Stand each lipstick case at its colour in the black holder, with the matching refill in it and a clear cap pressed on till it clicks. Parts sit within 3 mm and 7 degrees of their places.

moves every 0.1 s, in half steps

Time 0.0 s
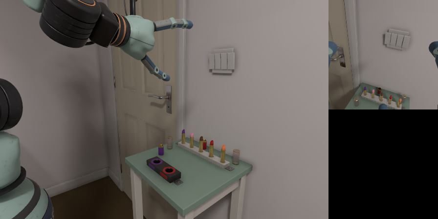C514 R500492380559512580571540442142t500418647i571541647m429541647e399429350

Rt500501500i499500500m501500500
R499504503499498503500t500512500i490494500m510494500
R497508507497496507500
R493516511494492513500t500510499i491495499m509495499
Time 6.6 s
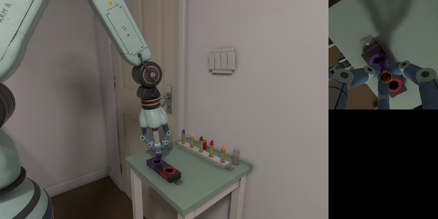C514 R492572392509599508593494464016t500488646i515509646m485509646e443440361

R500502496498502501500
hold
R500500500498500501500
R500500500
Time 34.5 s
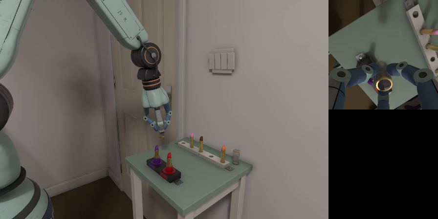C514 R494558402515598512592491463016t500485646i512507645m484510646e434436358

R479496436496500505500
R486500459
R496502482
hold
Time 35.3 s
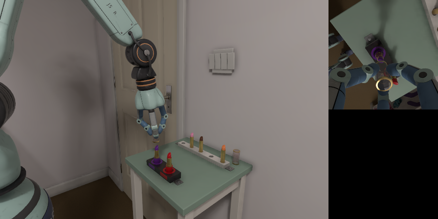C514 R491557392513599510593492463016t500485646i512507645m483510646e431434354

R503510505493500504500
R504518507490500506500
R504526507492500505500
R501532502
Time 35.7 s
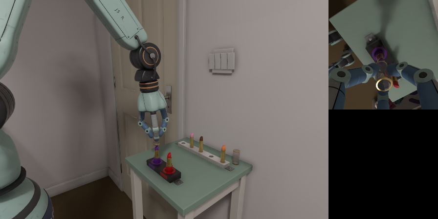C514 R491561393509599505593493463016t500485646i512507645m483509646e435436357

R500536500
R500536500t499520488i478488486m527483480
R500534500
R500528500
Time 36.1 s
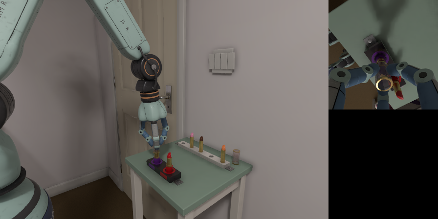C514 R491568393509599504593493464016t500485646i512507645m483509646e440438361

R499522498
R500518500
R500518500
R500520500
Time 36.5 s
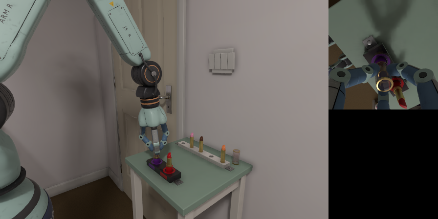C514 R491572393509599505593493464016t500485645i512507645m484510646e443440362

R500524500
R502528499i476486483m526484483
R502526499
hold
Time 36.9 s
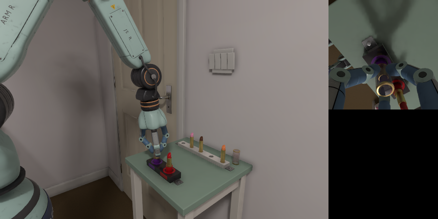C514 R491574392509599505593493463015t500486644i512506644m484512645e444441363

R500506500
R500494500
R500494500
hold
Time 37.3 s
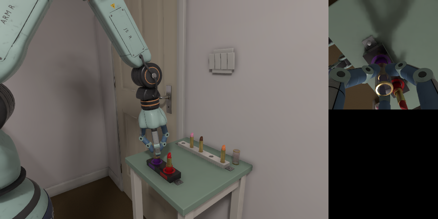C514 R491573392509600504593493464015t500486645i512505644m484512646e443441363

hold
Rt500514493i482491489m520486488
R500496500t500505498i493497497m507495497
Rt500499500i501500500m499500500
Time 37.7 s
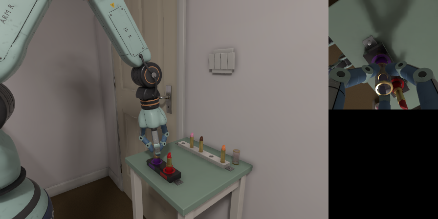C514 R491573392509599505593493464017t500485645i512505645m484513646e443440362

R500496500t500497500i502502500m497502500
R501488502t500496500i504502500m496502500
R501474502t500488500i512508501m490504500
R500460500t500489501m492502500
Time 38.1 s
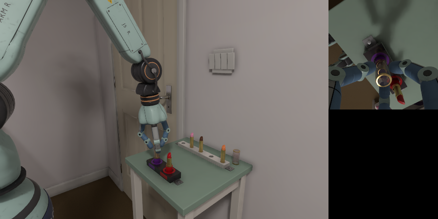C514 R491569393509599505593493464034t500476646i520510645m476516646e441439361

R503450498500498500500t500492501i508506501m496500500
R523446500501488497500
R548448501501478494500
R575468503502468492500t500499500
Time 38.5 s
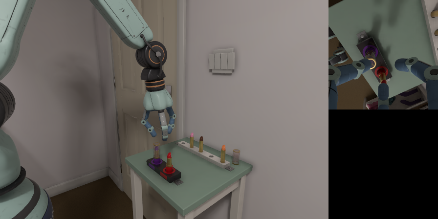C514 R498558393511599507596491475042t500471646i525514646m474515646e436436357

R595488504503462489500
R604500504503456486500
R605500502501452483500
R603500502499450479500
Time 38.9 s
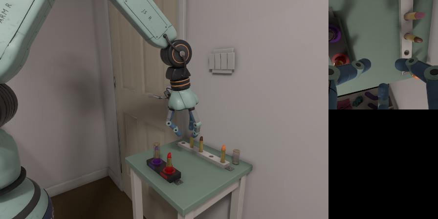C514 R521557394518598513598481507043t500470646i525514646m475515646e446441359

R604502504498450478500
R604504504497450476500
R601506503495450477500
R602512505494454475500
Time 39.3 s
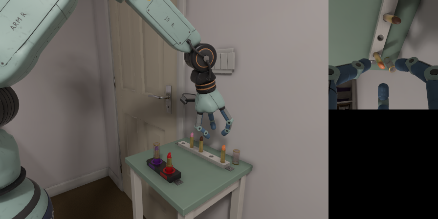C514 R543558395527594519584467542043t500470646i525514646m475515646e458448360

R599520504495458477500
R586534502494464480500
R570544503494474483500
R544542503495484489500
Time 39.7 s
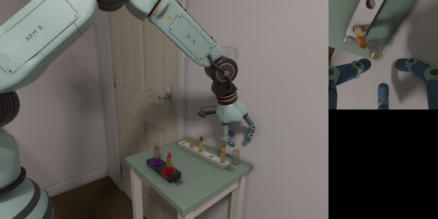C514 R561565396534591523567460562043t500470646i525514646m475515646e470459361

R517530501497492492500
R503516501500496496500
hold
hold
hold
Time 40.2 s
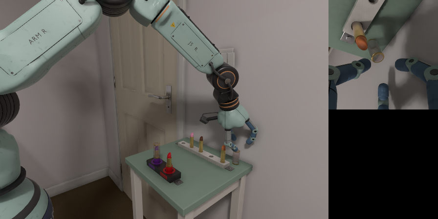C514 R562568396535591523565458564043t500470646i525514646m475515646e472462362

R494516501496490498500t500504500i497498500m503498500
R489532502492480495500
R491542501494482494500t500504500i497498500m503498500
R496544500496490498500t500504500i497498500m503498500
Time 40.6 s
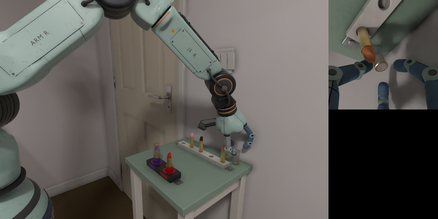C514 R560574396535590524556459572036t500474646i523513646m477513646e473463363

R497538499t500504500i497499500m503498500
R500526500t500504500i497499500m503498500
R500514500t500504500i497498500m503498500
Rt500504500i497498500m503498500
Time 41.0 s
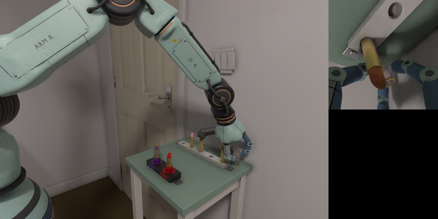C514 R560580396535591524555460573028t500479646i519511646m481511646e476467363

Rt500504500i497498500m503498500
Rt500504500i497498500m503498500
Rt500504500i497498500m504498500
R500498500t500503498i495498498m505497498
